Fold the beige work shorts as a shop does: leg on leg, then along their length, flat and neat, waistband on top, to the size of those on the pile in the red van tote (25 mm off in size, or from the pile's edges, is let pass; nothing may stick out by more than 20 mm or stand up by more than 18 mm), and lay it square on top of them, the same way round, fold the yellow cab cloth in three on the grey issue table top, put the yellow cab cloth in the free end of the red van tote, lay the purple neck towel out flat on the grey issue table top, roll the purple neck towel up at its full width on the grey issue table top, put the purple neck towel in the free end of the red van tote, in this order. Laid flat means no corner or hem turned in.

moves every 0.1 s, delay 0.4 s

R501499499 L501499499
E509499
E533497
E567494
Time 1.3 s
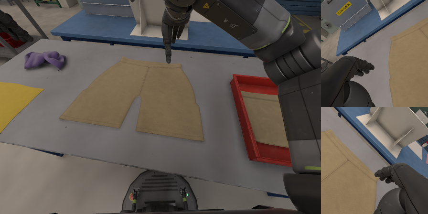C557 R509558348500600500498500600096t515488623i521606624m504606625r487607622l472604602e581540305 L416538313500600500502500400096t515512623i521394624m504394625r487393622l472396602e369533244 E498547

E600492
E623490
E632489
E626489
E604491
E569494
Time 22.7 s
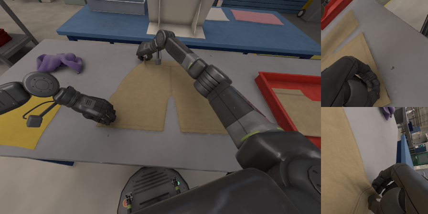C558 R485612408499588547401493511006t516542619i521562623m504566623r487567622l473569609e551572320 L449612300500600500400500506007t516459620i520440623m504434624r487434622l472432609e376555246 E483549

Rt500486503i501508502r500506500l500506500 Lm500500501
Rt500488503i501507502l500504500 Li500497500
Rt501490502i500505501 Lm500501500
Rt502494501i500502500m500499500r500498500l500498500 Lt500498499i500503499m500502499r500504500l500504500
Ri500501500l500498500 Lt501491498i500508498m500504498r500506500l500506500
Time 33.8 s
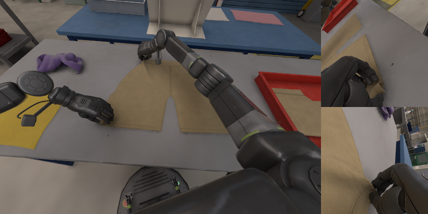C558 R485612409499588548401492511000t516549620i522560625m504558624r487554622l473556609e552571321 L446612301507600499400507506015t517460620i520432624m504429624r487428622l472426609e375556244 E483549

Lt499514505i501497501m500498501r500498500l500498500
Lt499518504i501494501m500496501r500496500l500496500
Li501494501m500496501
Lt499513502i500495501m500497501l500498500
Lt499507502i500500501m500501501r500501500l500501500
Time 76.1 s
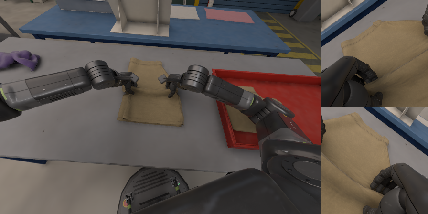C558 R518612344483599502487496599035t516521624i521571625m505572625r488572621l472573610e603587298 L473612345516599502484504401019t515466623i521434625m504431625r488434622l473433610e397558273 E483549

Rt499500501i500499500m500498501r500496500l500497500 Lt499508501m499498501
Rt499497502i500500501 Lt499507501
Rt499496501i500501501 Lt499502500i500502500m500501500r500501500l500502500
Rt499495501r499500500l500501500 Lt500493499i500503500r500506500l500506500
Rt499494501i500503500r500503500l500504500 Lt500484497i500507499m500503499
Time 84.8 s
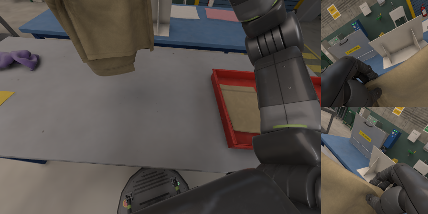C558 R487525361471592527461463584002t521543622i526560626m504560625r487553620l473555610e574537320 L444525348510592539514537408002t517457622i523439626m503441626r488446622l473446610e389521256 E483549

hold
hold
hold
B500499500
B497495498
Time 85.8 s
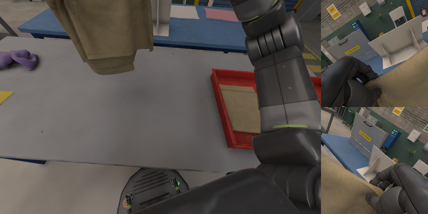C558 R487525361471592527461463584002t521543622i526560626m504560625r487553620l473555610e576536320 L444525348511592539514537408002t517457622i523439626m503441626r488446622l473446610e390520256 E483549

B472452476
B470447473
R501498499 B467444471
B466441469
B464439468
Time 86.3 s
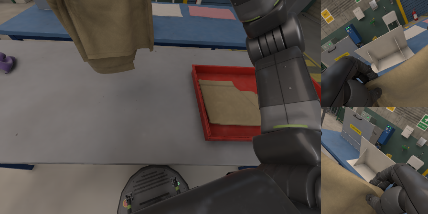C558 R488525360470592527461463584002t521543622i526560626m504560625r487553620l473555610e576537320 L445524347510592539514537408002t517457622i523439626m503441626r488446622l473446610e390520256 E483549

B464439469
B464439469
B465440469
B466443470
B468446472
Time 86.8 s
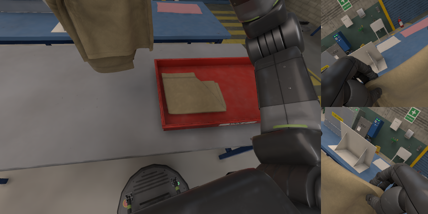C558 R487525360470592527461463584002t521543622i526560626m504560625r487553620l473555610e574537320 L444524347510592539514537408002t518457622i523439626m503441626r488446622l473446610e389520256 E483549

B472451475
B475457478
B479463481
B483471485
B488478489
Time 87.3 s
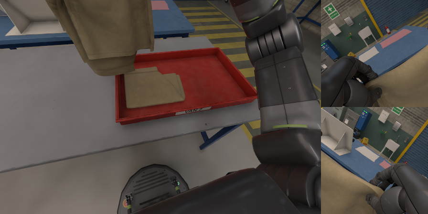C558 R487525361470591527461463584002t520543622i526560626m504560625r487553620l473555610e574537320 L444524348510592539514537408002t518457622i523439626m503441626r488446622l473446610e388520256 E483549

B492486493
B496493497
hold
hold
hold
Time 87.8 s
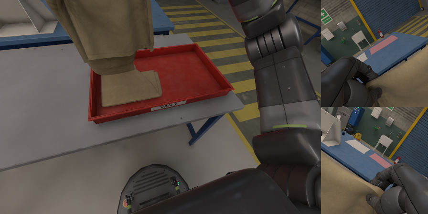C558 R487525361470592527461463584002t520543622i526560626m504560625r487553620l473555610e573537321 L444524348510592539514537408002t518457622i523439626m503441626r488446622l473446610e388521256 E483549

hold
hold
hold
L500499499 E507499
E527496
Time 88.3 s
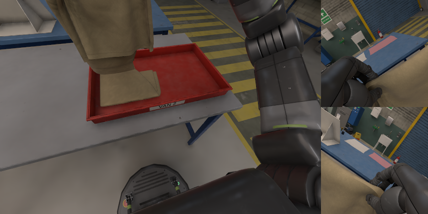C558 R487525361470592527461463584002t520543622i526560626m504560625r487553620l473555610e575537320 L444525348510592539514537408002t518457622i523439626m503441626r488446622l473446610e389520256 E483549

R500499499 E552491
E568489
E561490
hold
hold
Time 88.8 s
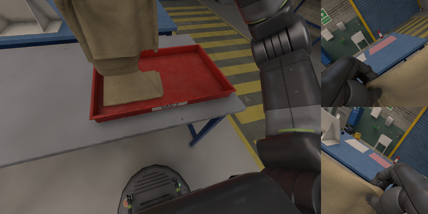C557 R499525361473592529468463587002t520543622i526560626m504560625r487553620l473555610e582537313 L454525352513592538506537407002t518457622i523439626m503441626r488447622l473446610e392521266 E488548

hold
hold
hold
hold
hold
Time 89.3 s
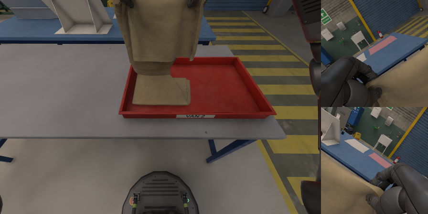C556 R526526359479592534487463592002t520543622i526560626m504560625r487553620l473555610e598538295 L481526359521592534487537408002t518457622i523439626m503441626r488447622l473446610e402521287 E500546

hold
hold
hold
hold
hold
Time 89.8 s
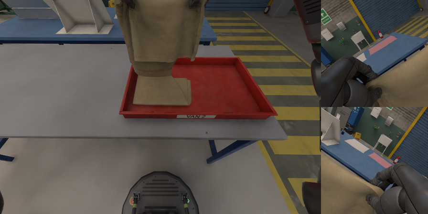C556 R526526359479592534487463592002t520543622i526560626m504560625r487553620l473555610e598538294 L481526359521592534487537408002t518457622i523439626m503441626r488447622l473446610e402521287 E500546

hold
hold
hold
hold
hold
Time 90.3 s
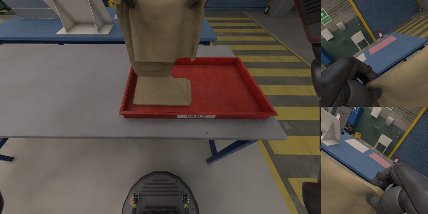C556 R526526359479592534487463592002t520543622i526560626m504560625r487553620l473555610e598538294 L481526359521592534487537408002t518457622i523439626m503441626r488447622l473446610e402521287 E500546

hold
hold
hold
hold
hold
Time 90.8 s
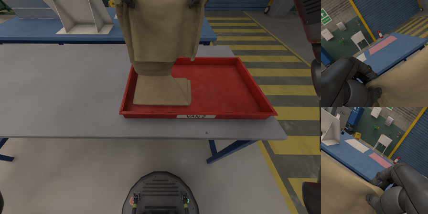C556 R526526359479592534487463592002t520543622i526560626m504560625r487553620l473555610e598538294 L481526359521592534487537408002t518457622i523439626m503441626r488447622l473446610e402521287 E500546

R500498508 L500498508
R501499518 L501499518
R502500531 L501500531
R503501539500501500500 L502501540
R502500542 L502501543
R502500540501501500500 L502500541e525501514
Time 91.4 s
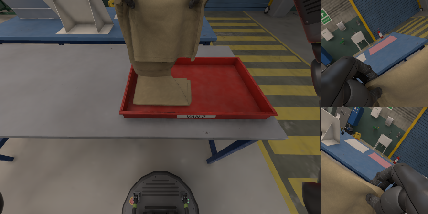C555 R526525361479592534487463592002t520543622i526560626m504560625r487553620l473555610e597538295 L481525361521592534487537408002t518457622i523439626m503441626r488447622l473446610e403522289 E500546

R502501537 L501501537501501500500e523501512
R502501534 L502501535
R502501533501501500500 L501502533
R501503531 L501504531
R501504528501501500500 L501505529
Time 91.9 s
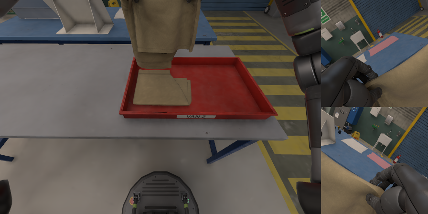C556 R527526379480592534488463592002t520543622i526560626m504560625r487553620l473555610e589537299 L482526379521592533486536408002t518457622i523439626m503441626r488447622l473446610e414523294 E500546

R500505526 L501505527
R501507525 L500507525
R500511524 L500511524
R500514522 L500515522
R500517519 L500517519
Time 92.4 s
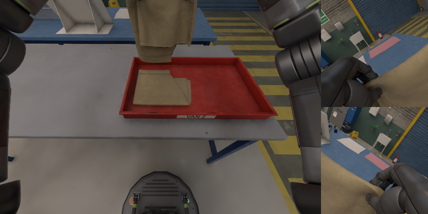C556 R528529395480592534488463592002t520543622i526560626m504560625r487553620l473555610e579536302 L483529396521592533485537408002t518457622i523439626m503441626r488447622l473446610e426525300 E500546

R500517513 L500517513
R500517507 L500516507
R500516501 L500516501
R501517498e507510501 L499517497
R500517496 L500517495
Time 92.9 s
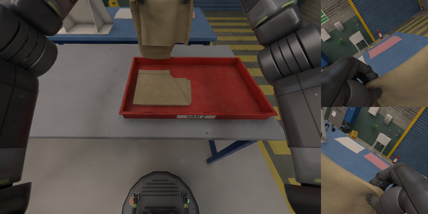C556 R528536406480592534488463592002t520543622i526560626m504560625r487553620l473555610e571537304 L483536407521592534485537408002t518457622i523439626m503441626r488447622l473446610e436529303 E500546

R500517495 L500517495e490508500
R500516493 L500516494
R500515491 L500515491
R500514487499500500500 L499515486
R499514483 L499515482499500501500
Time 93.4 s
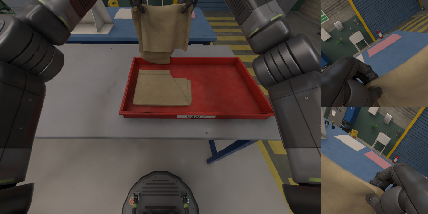C556 R528545407480592535489462592002t520543622i526560626m504560625r487553620l473555610e575543304 L483545408521592534486537408002t518457622i523439626m503441626r488447622l473446610e432534303 E500546

R500514480499500500500 L499515480
R500515479499500500500 L500514479498501500500
R500515479498500500500 L500515479
R499516479 L500516479498500500500
R499517479498500500500 L499517479
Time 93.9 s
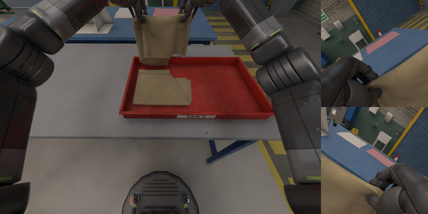C556 R528552402480592534489463592002t520543622i526560626m504560625r487553620l473555610e582549302 L483553403521592534486537408002t518457622i523439626m503441626r488447622l473446610e423537302 E500546

R500518478 L499517478e484505494
R500517478498500500500 L499517478499500500500
R500517477e515509492 L500517477498500501500
R499518477498500500500 L500518477
R500518477 L500518477498501500500
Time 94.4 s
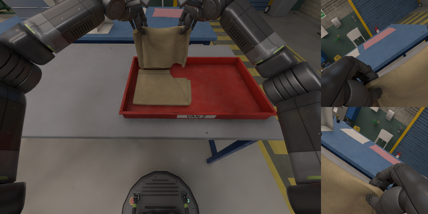C556 R528561393480593532489465593002t520543622i526560626m504560625r487553620l473555610e590556299 L483561393521593532486535407002t518457622i523439626m503441626r488447622l473446610e414540299 E500546

R500518477498500500500 L499518477
R500518477 L499518477498500500500
R500518478498499500500 L500518477
R499518478 L500518477498500501500
R499518478498500500500 L500519478e491506495
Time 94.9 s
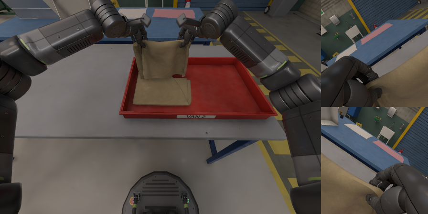C556 R528570382481593530489467594002t520543622i526560626m504560625r487553620l473555610e597562295 L483570383520593529485533407002t518457622i523439626m503441626r488447622l473446610e406544296 E500546

R499518477 L500518478498500500500
R500519477498500499500 L499518477498500500500
R500519477 L499518477
R500519477498500500500 L499519477
R499518477498500500500e509507491 L500519477498500500500
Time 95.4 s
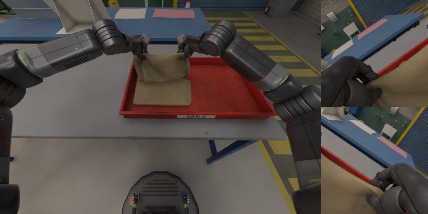C556 R527580372480594528489470595002t520543622i526560626m504560625r487553620l473555610e602567291 L482580373520594527485530406002t518457622i523439626m503441626r488447622l473446610e401548293 E500546

R499518478 L500518478
R499517479498500499500 L500517479498500501500
R499517479 L500517479
R500515480498500500500 L499516480498501501500
R500515481 L499514481498500500500e495505496
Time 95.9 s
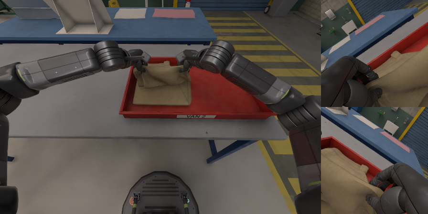C556 R527589361481595525488472595002t520543622i526560626m504560625r487553620l473555610e607572287 L482589362520595525485528405002t518457622i523439626m503441626r488447622l473446610e397553291 E500546

R500513481498500500500 L500513481498500500500e495504496
R500513482 L500512482e497505497
R500512483 L500513483498500500500e497506497
R499512483499500500500 L500513483
R499510484498500500500 L500511484
